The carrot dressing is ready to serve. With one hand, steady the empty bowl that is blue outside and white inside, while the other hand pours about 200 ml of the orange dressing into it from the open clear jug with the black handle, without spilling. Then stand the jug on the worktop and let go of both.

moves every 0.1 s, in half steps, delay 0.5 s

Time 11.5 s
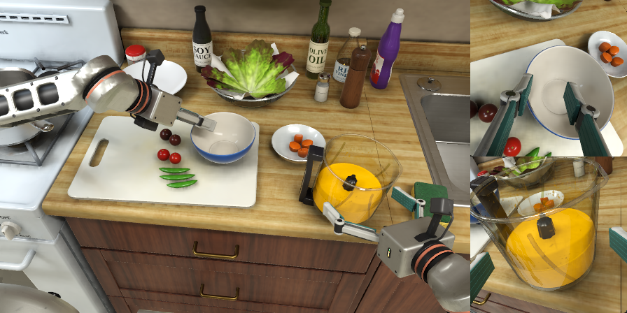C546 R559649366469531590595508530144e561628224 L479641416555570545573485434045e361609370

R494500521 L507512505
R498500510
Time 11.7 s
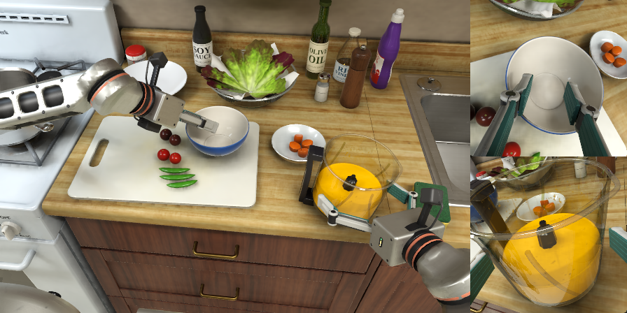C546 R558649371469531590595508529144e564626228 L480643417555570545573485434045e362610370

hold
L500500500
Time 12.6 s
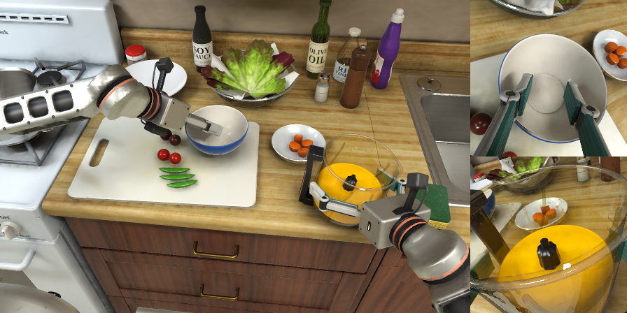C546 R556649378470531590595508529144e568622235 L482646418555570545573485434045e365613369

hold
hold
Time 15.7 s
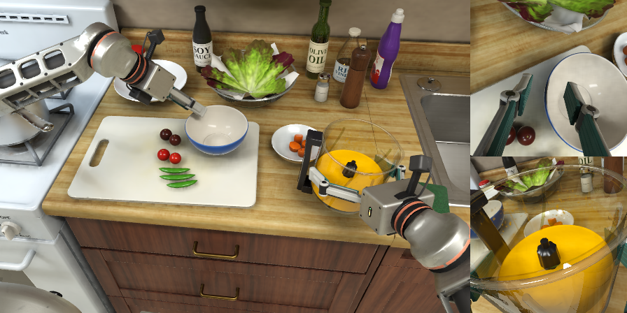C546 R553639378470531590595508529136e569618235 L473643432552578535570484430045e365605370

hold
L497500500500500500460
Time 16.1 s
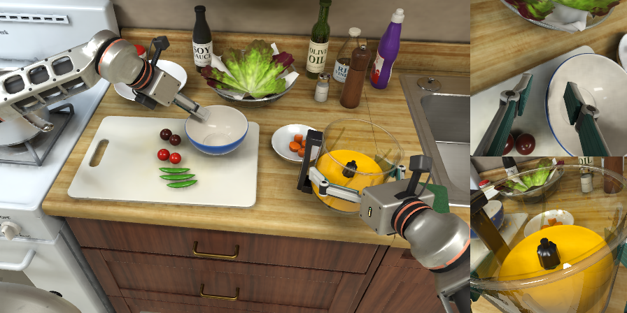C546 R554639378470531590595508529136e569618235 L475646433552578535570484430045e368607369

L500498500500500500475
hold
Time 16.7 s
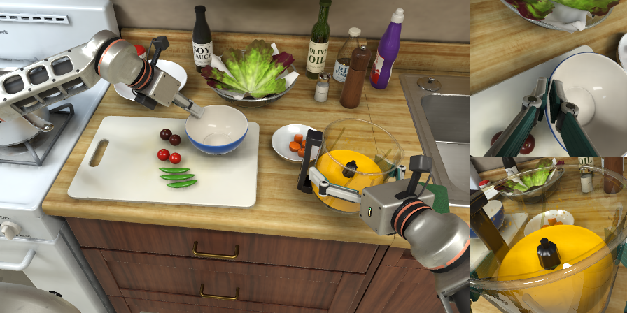C546 R554639378470531590595508529136e569618235 L475646432552578535570484430005e368607369

L500502500
L500502497
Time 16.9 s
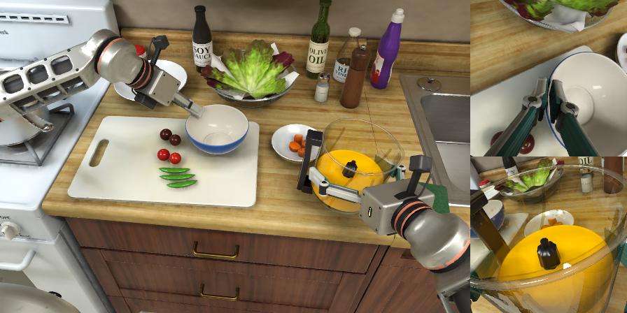C546 R553639378470531590595508529136e569618235 L475646432553578535570484430005e368607369

L508502485
L517502470
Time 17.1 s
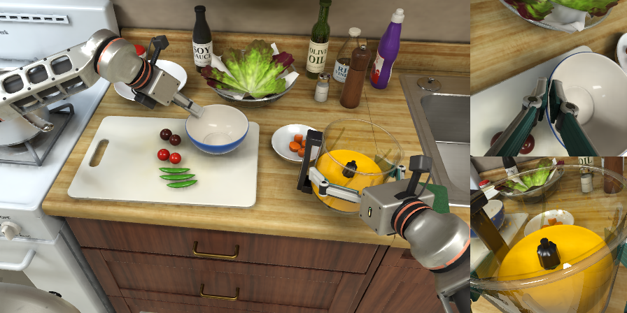C546 R553639378470531590595508529136e569618235 L475646433553578534570483430005e368607369

L524502461
L522504461
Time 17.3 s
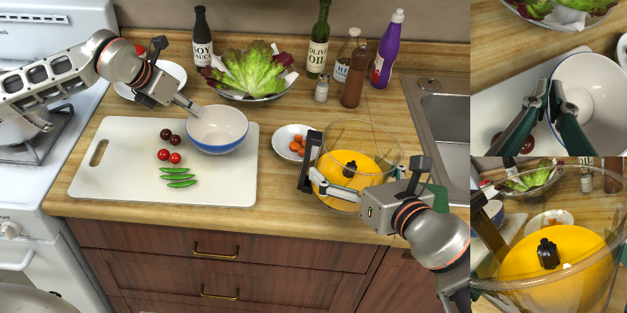C546 R553639378470531590595508529136e569618235 L475646433553578534570483430005e368607369

L514504473
hold
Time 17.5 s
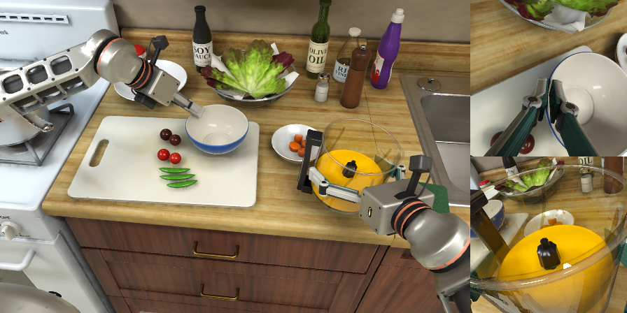C546 R553639378470531590595508529136e569618235 L475646432553577535570483430005e367607369

L502504493
hold
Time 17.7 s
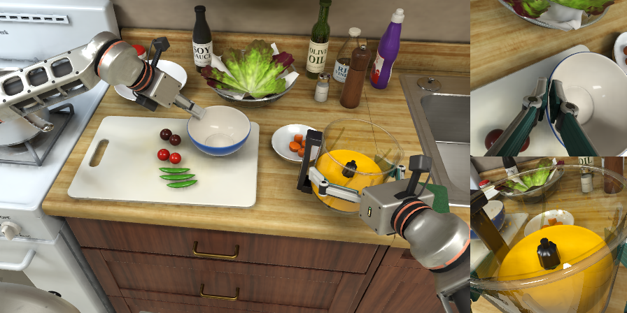C546 R553639378470531590595508529136e569618235 L476646430553577535570483431005e367607369

hold
R479492502497494497500
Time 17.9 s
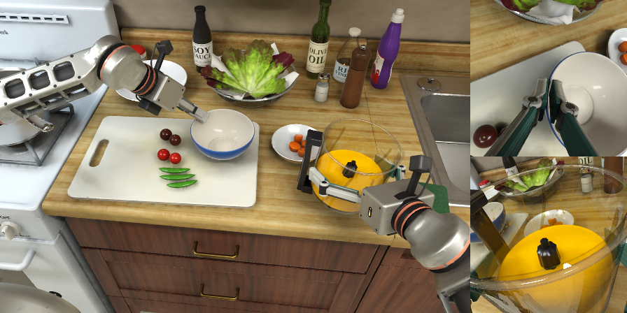C546 R554639378470531590595508529136e569618235 L478646427553577535570484431005e368608369

R453488506494486492500
R421482512488478489500
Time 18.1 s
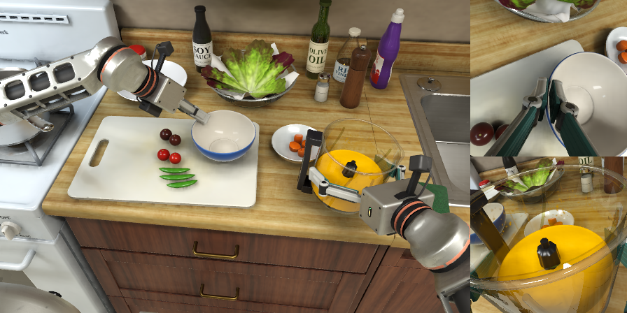C546 R553639378470531590595508529136e569618235 L479646426553577535570483431005e368608369

R404480516486472486500e521462556
R391476519484468485500
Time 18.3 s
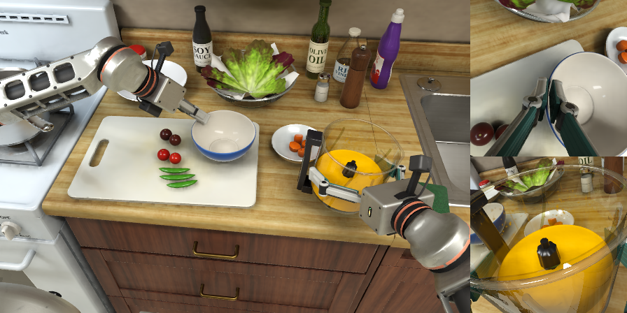C546 R553639378470531590595508529136e569618235 L479646426553577535570483431005e368608369

R388474519484468485500
R389476518481470484500
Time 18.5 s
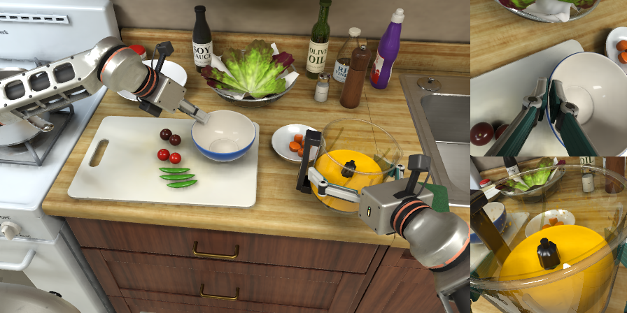C546 R552639379468532589595507531136e569617235 L479646426553577535570483431005e368608369

R398476519480472483500
R416478521478478480500
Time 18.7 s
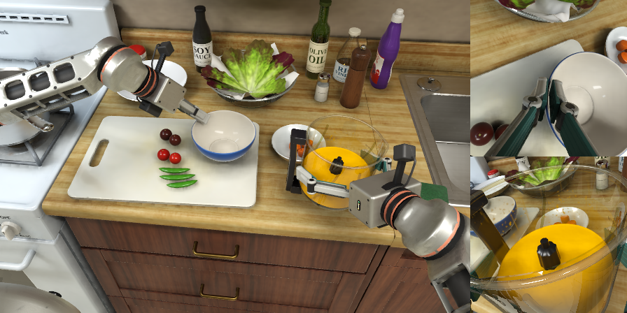C546 R545638380463537585593505537136e571614238 L479646426553577535570483431005e368608369

R436482523473484478500
R456486522471492478500
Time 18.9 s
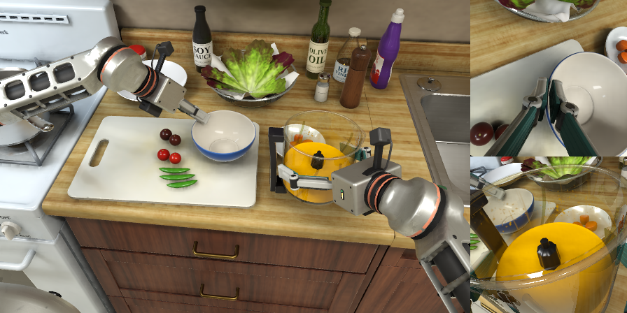C546 R535636382457543579589503546136e573610244 L479646426553577535570483431005e368608369

R470488523469496476500
R478492524469500476500
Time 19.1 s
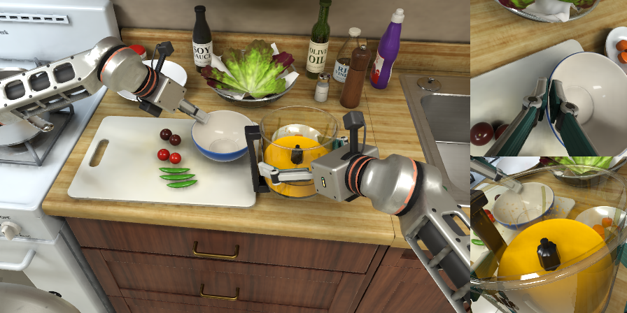C546 R525634383453550572584501554136e575606252 L479646426553577535570483431005e368608369

R479492525471500475500e471424598
R484496521471500475500e465426592
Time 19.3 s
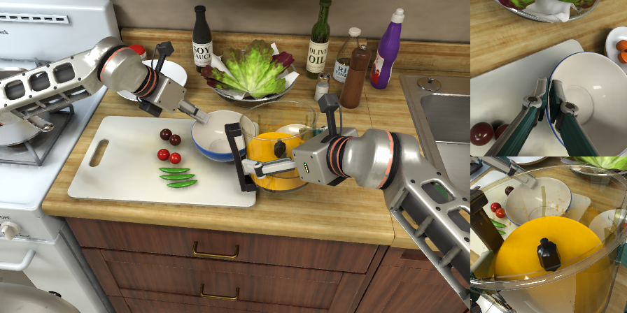C546 R517633385451558565580500560136e576600260 L479646426553577535570483431005e368608369

R490498513471500475500
R498502504468502475500
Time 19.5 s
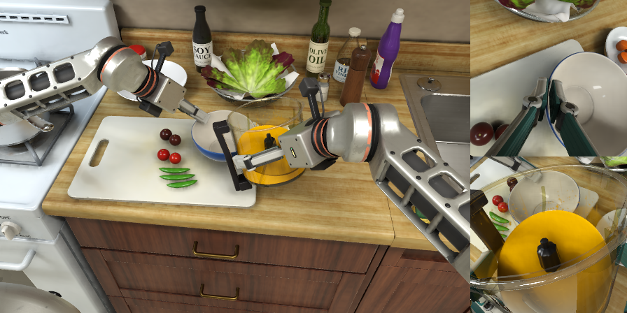C546 R514632387454568558579500562136e575595269 L479646426553577535570483431005e368608369

R502500499469502476500
R503496497469500476500
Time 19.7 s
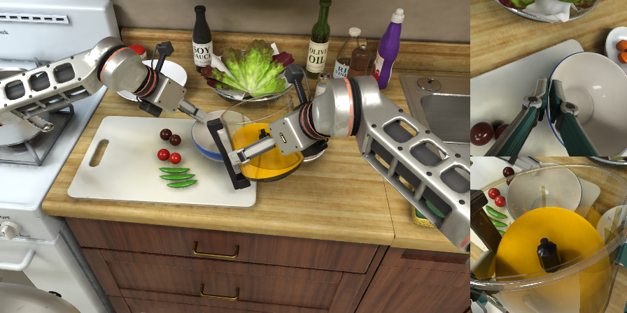C546 R512632390460576551579500562136e574590278 L479646426553577535570483431005e368608369

R500490497472500476500
R500486497477500483500
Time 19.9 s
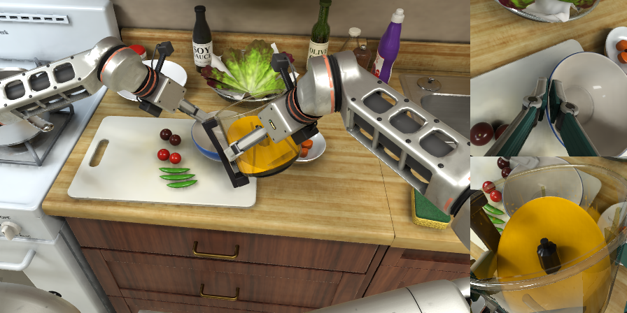C546 R510632392466584543578500562136e571583286 L479646426553577535570483431005e368608369

R499488498484500487500
R499488498487500490500
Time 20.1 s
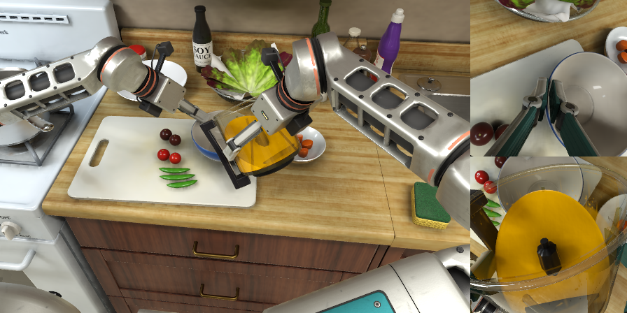C546 R510633392473590535579500562136e568578293 L479646426553577535570483431005e368608369

R500488500489500491500
R500488500492500494500
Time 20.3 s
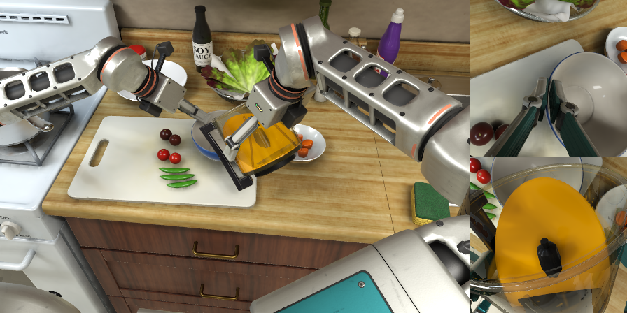C546 R510633392479594526579500562136e564573299 L479646426553577535570483431005e368608369

R500490500496500495500
R500490497496500498500
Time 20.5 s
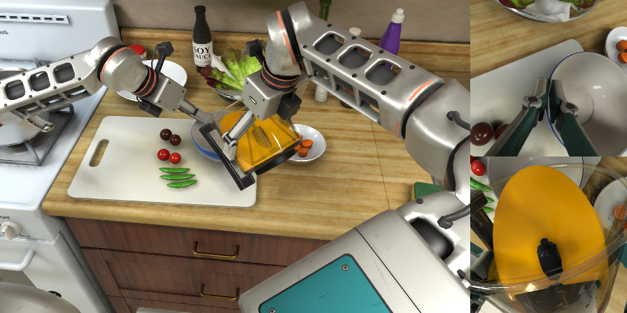C546 R510632392485597519579500562136e560569304 L479646426553577535570483431005e368608369

R499490498497500497500
R500490500496500498500
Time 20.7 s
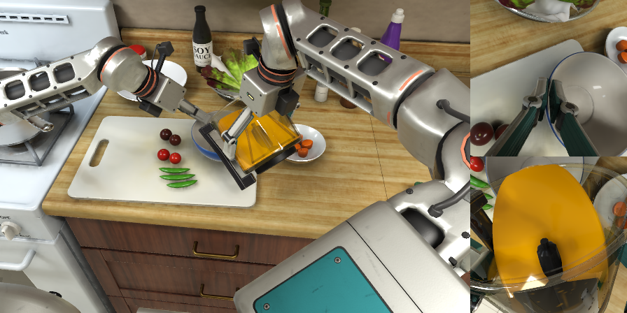C546 R510632392488598515579500562136e558567307 L479646426553577535570483431005e368608369

R500492500497500497500
R500492500496500498500
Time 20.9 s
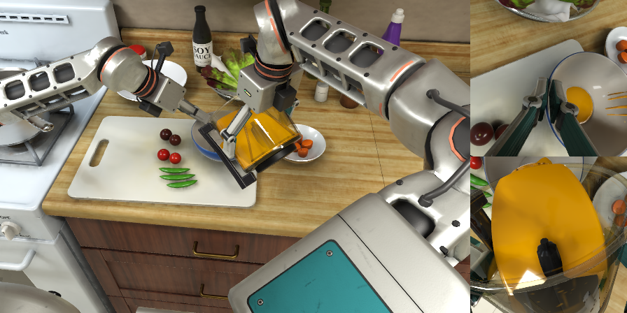C546 R510631392490599513579500562136e556565308 L479646426553577535570483431005e368608369

R499492498
R499490498497500497500
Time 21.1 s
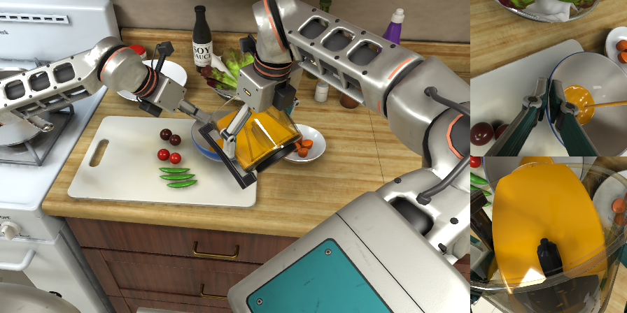C546 R510631392490599512579500562136e555565309 L479646426553577535570483431005e368608369

R499492498497500497500
R500490500497500497500
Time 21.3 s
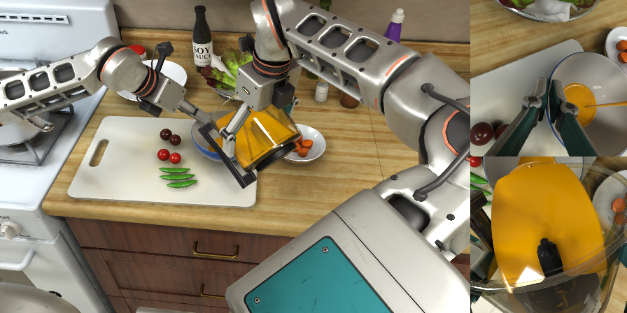C546 R510631392491599511579500562136e555564310 L479646426553577535570483431005e368608369

R500492500496500498500
R500492500
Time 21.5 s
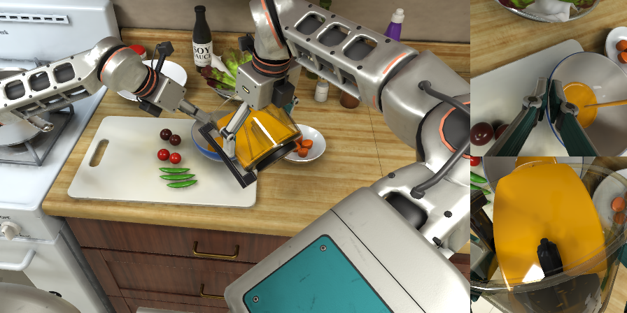C546 R510631392492599510579500562136e554564310 L479646426553577535570483431005e368608369

R499492498496500498500
R499492498497500497500
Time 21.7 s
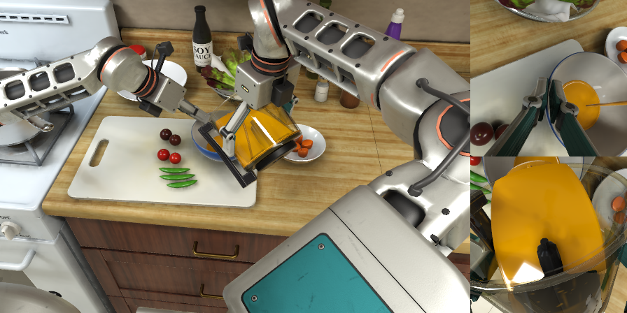C546 R510630392493599510579500562136e554563311 L479646426553577535570483431005e368608369

R499492498497500497500
R500492500497500497500
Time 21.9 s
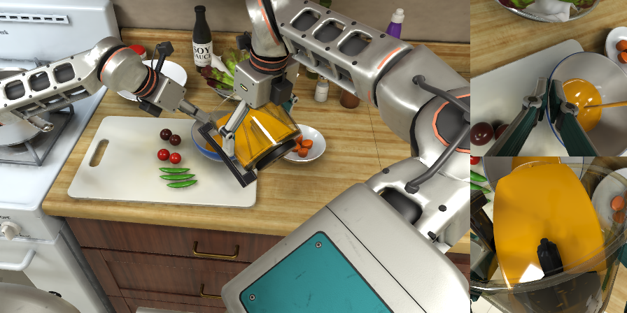C546 R510630392494599509579500562136e553563311 L479646426553577535570483431005e368608369

R500492500496500498500
R500490500496500498500
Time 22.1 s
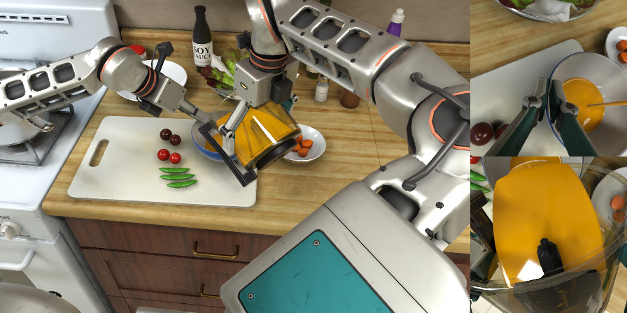C546 R510630392494600508579500562136e552562312 L479646426553577535570483431005e368608369

hold
R499492498497500497500
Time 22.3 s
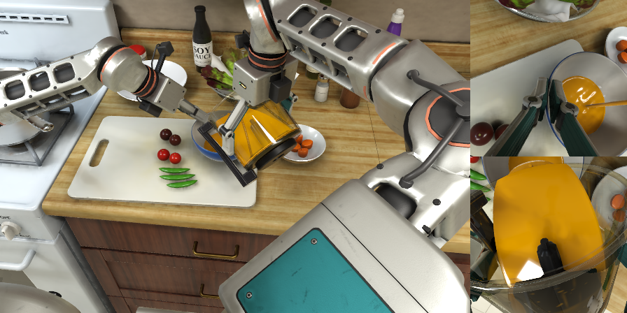C546 R510630392495600507579500562136e552562312 L479646426553577535570483431005e368608369

R500492500497500497500
R498492501
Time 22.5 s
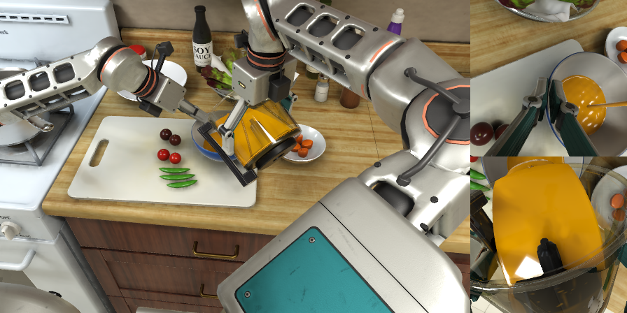C546 R510630392496600506579500562136e551561313 L479646426553577535570483431005e368608369

hold
hold
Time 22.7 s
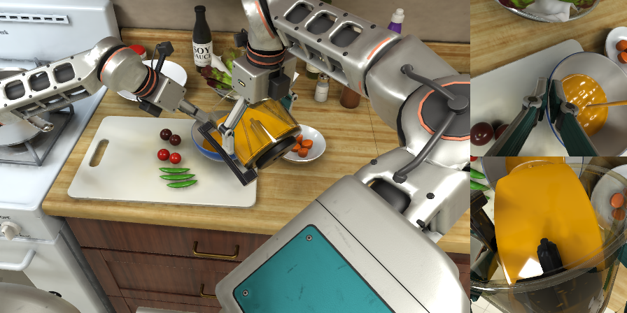C546 R510629392496600505579500562136e550561314 L479646426553577535570483431005e368608369

hold
hold
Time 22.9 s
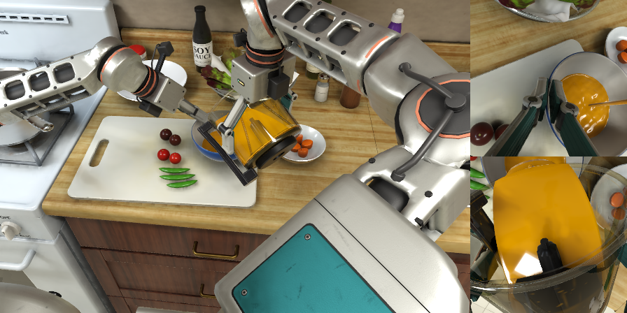C546 R510629392497600504579500562136e550560314 L479646426553577535570483431005e368608369

R499492498497500500500
R499490498496500498500
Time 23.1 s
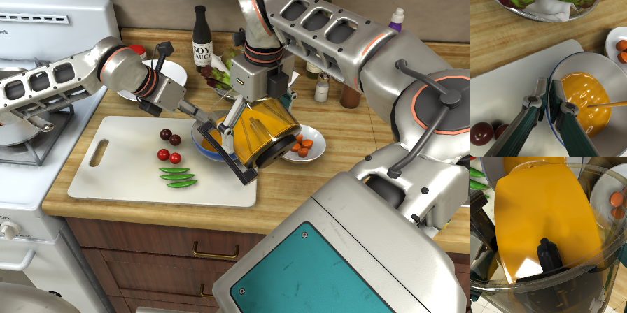C546 R510629392498600504579500562136e549560314 L479646426553577535570483431005e368608369

R500490500495500497500
R498490501495500494500
